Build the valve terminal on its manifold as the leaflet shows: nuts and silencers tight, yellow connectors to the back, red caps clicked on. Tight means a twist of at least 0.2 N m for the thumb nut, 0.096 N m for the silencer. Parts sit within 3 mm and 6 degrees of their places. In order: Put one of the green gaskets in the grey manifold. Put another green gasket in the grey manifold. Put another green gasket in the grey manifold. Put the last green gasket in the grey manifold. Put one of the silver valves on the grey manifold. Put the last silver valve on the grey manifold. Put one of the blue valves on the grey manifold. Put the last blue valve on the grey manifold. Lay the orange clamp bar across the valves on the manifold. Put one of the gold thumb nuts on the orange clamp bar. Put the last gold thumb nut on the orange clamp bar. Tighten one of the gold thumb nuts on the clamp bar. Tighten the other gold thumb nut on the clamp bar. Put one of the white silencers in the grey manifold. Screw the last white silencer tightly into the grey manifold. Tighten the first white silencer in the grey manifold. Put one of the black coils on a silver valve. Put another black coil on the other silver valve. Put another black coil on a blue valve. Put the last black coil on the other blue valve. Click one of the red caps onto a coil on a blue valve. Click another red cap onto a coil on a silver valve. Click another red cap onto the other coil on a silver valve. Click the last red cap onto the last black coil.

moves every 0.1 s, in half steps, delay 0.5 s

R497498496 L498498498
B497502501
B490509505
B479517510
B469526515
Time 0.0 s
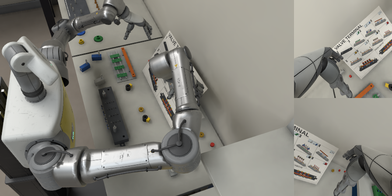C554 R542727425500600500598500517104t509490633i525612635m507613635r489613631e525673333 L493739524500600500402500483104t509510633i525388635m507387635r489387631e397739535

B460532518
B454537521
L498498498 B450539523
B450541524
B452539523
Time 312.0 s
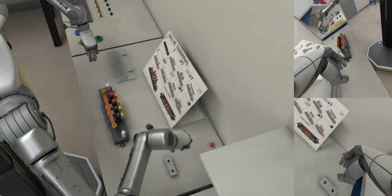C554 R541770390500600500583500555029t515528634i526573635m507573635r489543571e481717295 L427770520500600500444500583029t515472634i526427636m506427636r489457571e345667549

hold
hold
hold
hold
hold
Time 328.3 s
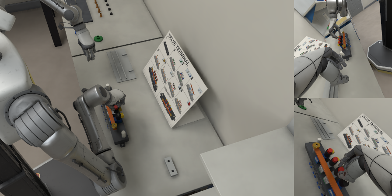C554 R467779444500600499566500575012t516535634i526563636m507565635r489545564e468758344 L425770521500600500441500580029t515472634i526427636m506427636r489457571e342667546

Rt500499500i500500499m500501500
Ri500501500
Rt500499500i500502500m500501500
Rm500501500
R499498496t499497500i500503500m500503500
R499492496t499494500i500508500m500506500r500499503e509496503
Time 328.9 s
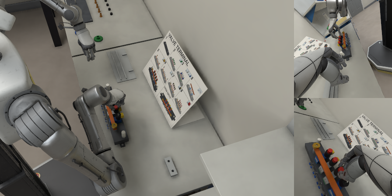C554 R467778444500600500566500575014t516534634i526563636m507565635r489546561e468758345 L425770521500600500441500580029t515472634i526427636m506427636r489457571e342667546

R499486496t499496500r500499505e511496506
R500480498r500498507e510496511
R500474498
R500476498r500499504
R499484496
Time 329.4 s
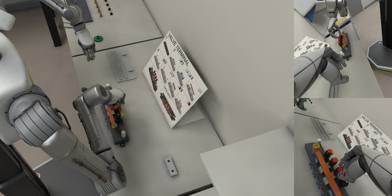C554 R467777444500600500566500575019t515532634i526567635m507568635r489546562e469758345 L425770521500600500441500580029t515472634i526427636m506427636r489457571e342667546

R500490498
Rr500500501
hold
hold
Rt500499500i500502500
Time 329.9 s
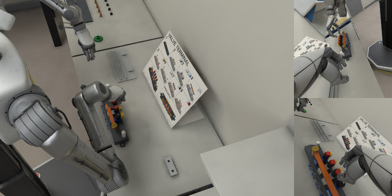C554 R467772444500600500566500575028t515529634i526573635m507573635r489543570e471757347 L425770521500600500441500580029t515472634i526427636m506427636r489457571e342667546

Rt498491502i498512503m499491494
Rt496477502i496525502m498480476
Rt495468499i494530499m499478460
Rt496472496i494525496m502488459
Ri494514497m501495473
Rt499493498m500499489
Rt500498500m500499495
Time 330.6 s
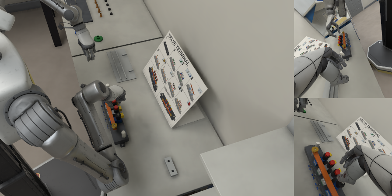C554 R467772444500600500566500575040t513518636i524587638m504560625r489543571e471757348 L425770521500600500441500580029t515472634i526427636m506427636r489457571e342667546

hold
hold
hold
hold
R499484496t501505500i500493501
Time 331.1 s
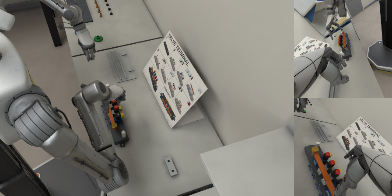C554 R467772444500600500566500575073t509490633i516612634m506547582r489543571e471757348 L425770521500600500441500580029t515472634i526427636m506427636r489457571e342667546

R505468493t501509501i500489501
R526454486500496500500t502510501i500488501
R551450476498494498500t502510500i500490500
R576458466497492496500t502510500i500490500e557460463
R591474457497490496500t502510500i500490500e559452438
R598488452497488496500t502510500i500490500
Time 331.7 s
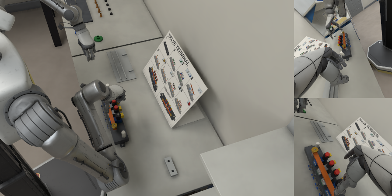C554 R467769444500600500566500575064t510496634i516605635m506547580r489543571e471757349 L425770521500600500441500580029t515472634i526427636m506427636r489457571e342667546

R600496452497488496500t502510500i500490500
R600502452497488496500t502510500i500490500
R600506454499488494500t501508500i500489500
R600510454499488494500t501507500i500495500
R600514452499488496500t501507500i500495500
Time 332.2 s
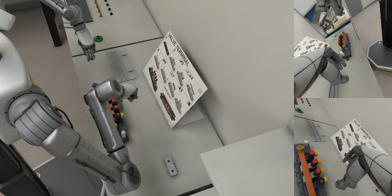C554 R484761437502600498561500579042t512510634i516589636m506547580r489543571e482749342 L425770521500600500441500580029t515472634i526427636m506427636r489457571e342667546

R600518452499488496500t499500500i500495499
R598520454499488494500t500504499i501489498m500500498r500501498
R598522454499488494500t500501500i500499500m500501500r500501500
R598522454499490494500t500501500m500500501
R596524455499490494500t500504500i500498500m500500501r500499500
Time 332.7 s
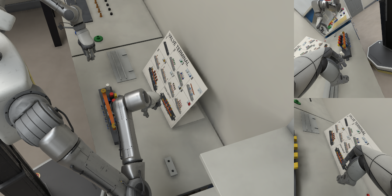C554 R513763425506600496551501586020t514525634i516576636m506547580r489543571e491733319 L425770521500600500441500580029t515472634i526427636m506427636r489457571e342667546

R596526455499488494500t500500501i499501500m500500501r500499500
R594528455499488496500t500501500
R594530455497490496500
R594534455497490494500
R594534457499488494500i500501500
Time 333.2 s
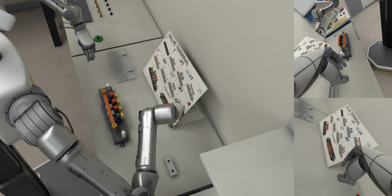C554 R537768415510599495542500591017t515527634i517572635m507547580r489544571e494724311 L425770521500600500441500580029t515472634i526427636m506427636r489457571e342667546

R592536457499488494500
R591538457499490494500
R589544458499490494500
R583548461499490494500
R570548467499492494500
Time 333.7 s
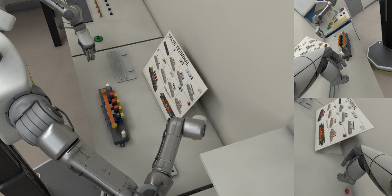C554 R565777403515599495531500595015t515528634i516572635m507547581r489543571e500714311 L425770521500600500441500580029t515472634i526427636m506427636r489457571e342667546

R553548476497494496500
R530540485498496498500
R509528495
R498514498
R496502501500500498500
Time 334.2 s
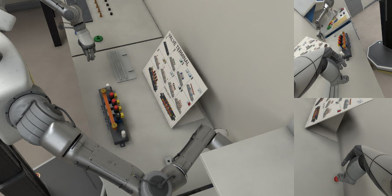C554 R589789393519598496522499597015t515528634i516573635m507547581r489543571e506714323 L425770521500600500441500580029t515472634i526427636m506427636r489457571e342667546

hold
hold
hold
hold
R496496501
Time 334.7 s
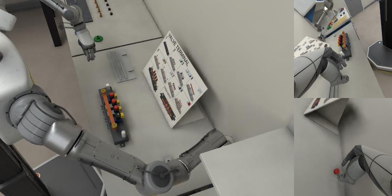C554 R593796391520598496520500598015t515528634i516573635m507547581r489543571e507716329 L425770521500600500441500580029t515472634i526427636m506427636r489457571e342667546

R496496503
hold
hold
hold
R495506497
R495514495
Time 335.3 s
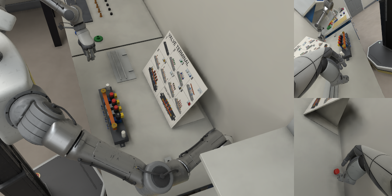C554 R593795391520598496520500598015t515528634i516573635m507547581r489543571e507716329 L425770521500600500441500580029t515472634i526427636m506427636r489457571e342667546

R495520495
R498520498
R498518498
R496512501
hold
hold
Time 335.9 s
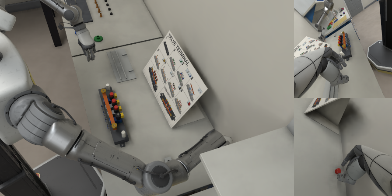C554 R593798391520598496520500598015t515528634i516573635m507547581r489543571e507718330 L425770521500600500441500580029t515472634i526427636m506427636r489457571e342667546

hold
Rt501503500i500497500
Rt501504500i500496500
Ri500496500
Rt500503500i500495500
Rt500503500i500495500
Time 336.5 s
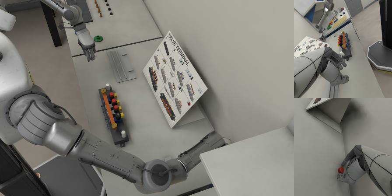C554 R592801391520598496520500598015t515528634i516573635m507547581r489543571e506719332 L425770521500600500441500580029t515472634i526427636m506427636r489457571e342667546

Rt500503500i500495500
Rt499500500i500498499
Rt500505499i501494498m500500498r500500499
Rt501511497i502489496m500500496r500500497
Rt501515496i502487496
R498496500t501509497i501492498m500500497r500500497
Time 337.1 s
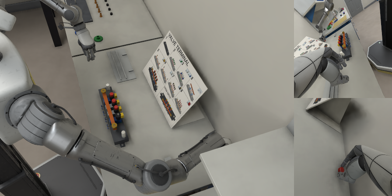C554 R592801391520598496520500598008t516533634i517567636m507547581r489543571e506719332 L425770521500600500441500580029t515472634i526427636m506427636r489457571e342667546

R498490500t500505498i500496499m500500497r500500497
R498486498t500505499m500500497r500500497
R498486498t500505499m500500497r500501497
R498490498t500506499m500500497
hold
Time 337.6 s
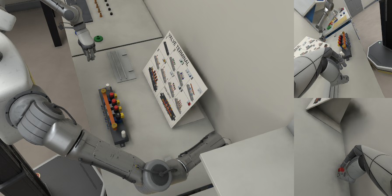C554 R592801391520598496520500598006t516534634i517564635m507547577r489543568e506719332 L425770521500600500441500580029t515472634i526427636m506427636r489457571e342667546

Rm500500498r500501499
hold
hold
R492482501
R485464504
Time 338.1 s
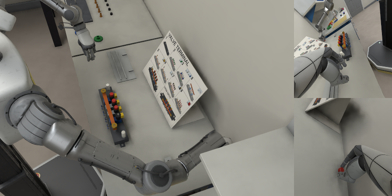C554 R593799391520598496520500598007t516533634i517565635m507548573r489544564e507718331 L425770521500600500441500580029t515472634i526427636m506427636r489457571e342667546

R463444510500504500500
R438432520500508500500m500500499
R419432529500510500500t500508498i501493498r500501499
R408438535502510502500t501509497i502492497m500501498r500501498
R403446538502510502500t501511497i502490497
R401452538502512502500t501512497i502489497m500500498
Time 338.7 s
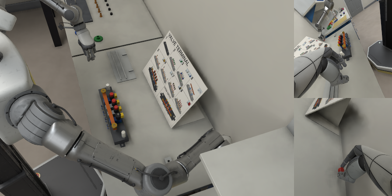C554 R591795392520598496521500598007t516534634i517565635m507548571r489545563e506717328 L425770521500600500441500580029t515472634i526427636m506427636r489457571e342667546

R401456538500512500500t501513496i501488496m500500499r500501499
R398460536500512502500t501512496
R399462538500512502500t501514496i501486495
R397466538500512502500t501514496i502487496
R397468538500512500500t501514496
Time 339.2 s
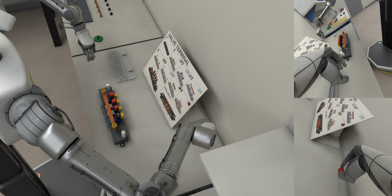C554 R569779399520598494530500596006t516534634i518565635m507549569r489546561e501713311 L425770521500600500441500580029t515472634i526427636m506427636r489457571e342667546

R395470539500512500500t501514496
R395472539500512502500t501513496i502486495
R395474539500514502500t501513496
R395478541500514500500t501513496
R393482541500512500500t501513496
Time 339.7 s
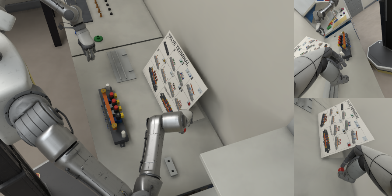C554 R540768410519598492541499591005t516535634i517565635m507549568r489547560e493721307 L425770521500600500441500580029t515472634i526427636m506427636r489457571e342667546

R391486541498512502500t501513496
R393490541498512502500t501513496
R393496541498514500500t501513496
R391502539498514500500t501513496e470556594
R391512539498512500500t501513496e464554591
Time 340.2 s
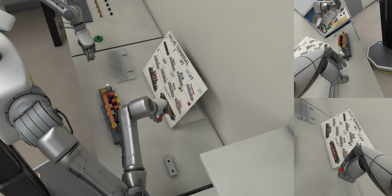C554 R516762419519598491551498586005t516535634i517565635m507549568r489547560e490731314 L425770521500600500441500580029t515472634i526427636m506427636r489457571e342667546

R397524538498512500500t501513496e454552584
R410542534498510500500t501513496
R429554525500508502500t501513496
R457554513500504502500t501513496
R480546503t501513496
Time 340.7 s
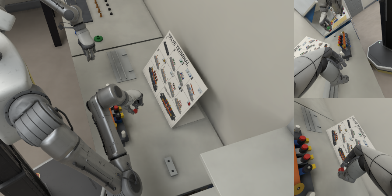C554 R485761430517598489561498579005t516535634i517565635m507549568r489547560e481749338 L425770521500600500441500580029t515472634i526427636m506427636r489457571e342667546

R494530499t501513496
R498516498t500509498i501491498m500500499
R500508498t500505499i501494499m500500499
R500504498t500505499m500500501r500499501
Rt500506499m500500502
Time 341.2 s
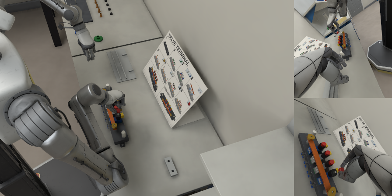C554 R470772435516598488566498575005t516535634i517565635m507549568r489547560e470757345 L425770521500600500441500580029t515472634i526427636m506427636r489457571e342667546

Rr500499502
hold
hold
hold
hold
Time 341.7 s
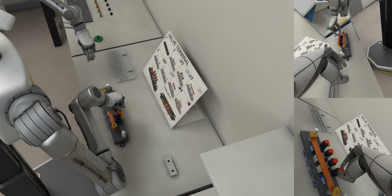C554 R469776436516598488566499575007t516534634i517565636m507549568r489546561e469758344 L425770521500600500441500580029t515472634i526427636m506427636r489457571e342667546

R501500496
hold
Rm500499501
R499498496
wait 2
R500500498500502498500
R500502498
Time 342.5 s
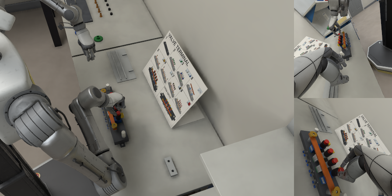C554 R470776435516598488566499575007t516534634i517565636m507549569r489546562e469758343 L425770521500600500441500580029t515472634i526427636m506427636r489457571e342667546

R498502498
R498504498
R500506498
R499506496
R499506496
R500506498
hold
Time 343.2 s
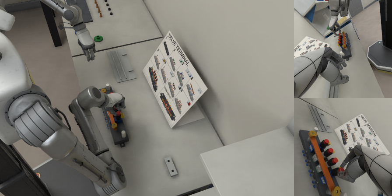C554 R470777435516598488567498575006t516534634i517565636m507547570r489546562e468758343 L425770521500600500441500580029t515472634i526427636m506427636r489457571e342667546

hold
Rt501507498i501493498
Rt501506498i501494498
Rt501505499i501495499
Rt500502500i500499500
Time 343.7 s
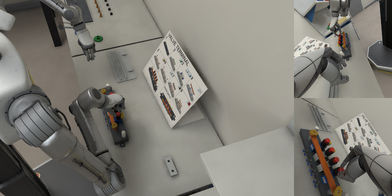C554 R470779435516598488567498575006t516534634i517565636m507547570r489546562e468758343 L425770521500600500441500580029t515472634i526427636m506427636r489457571e342667546

R499500496t500500501i500501500
Rt500499500
Ri500501500
Rt500499499
R500498498t499497500i499503500
R500496498t499494500i499507500m500500502r500499503e510496502
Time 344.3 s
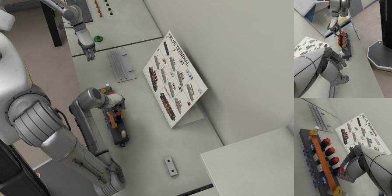C554 R470779435516598488567498575007t516533635i517566636m507548570r489546562e468758343 L425770521500600500441500580029t515472634i526427636m506427636r489457571e342667546

R500494498502500500500t499496500m500498504r500499505
R502492498505500503500t500499500i500503500m500497505r500499506
R501492496505500507500m500498504r500499505
R501490496508500511500m500500502
R501488496510500513500m500500502r500499502
R501486496510500515500m500500502
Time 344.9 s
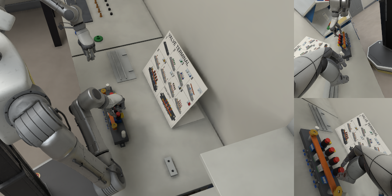C554 R470778435516598488567498575015t515528635i516572636m507547571r489545564e469758343 L425770521500600500441500580029t515472634i526427636m506427636r489457571e342667546

R503488495510500515500r500500501
R513488504510500511500m500501502
R524492512507500509500
R523502515
R516512510m499501501
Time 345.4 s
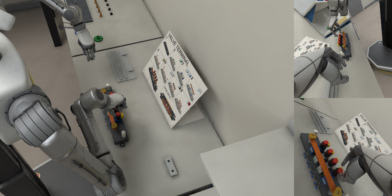C554 R470776435508599494567499574014t515528634i517573636m507545577r489543571e469757339 L425770521500600500441500580029t515472634i526427636m506427636r489457571e342667546

R507518503
R502520498m500501501
R501522496m500501501
R501526496
R502526498t500502500
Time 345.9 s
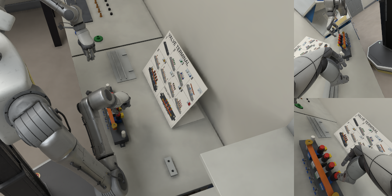C554 R473775438500600499567501575015t515529634i517573636m507546579r489543571e470756338 L425770521500600500441500580029t515472634i526427636m506427636r489457571e342667546

hold
R501514496
R499504494e500498490
R490494485t500502500e498498486
R480490477
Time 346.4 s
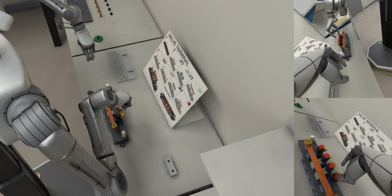C554 R474776439499600499567501575016t515528634i517573636m507547580r489543571e470756338 L425770521501600500441500580029t515472634i526427636m506427636r489457571e343668546

R478498473
R480510479t500499500
R488518488
R497518494
R502510500
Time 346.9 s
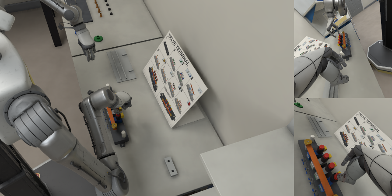C554 R473776437499600499567501575015t515529634i517573636m507547580r489543571e470756337 L425770521500600500441500580029t515472634i526427636m506427636r489457571e342667546

hold
hold
R497498496
hold
hold
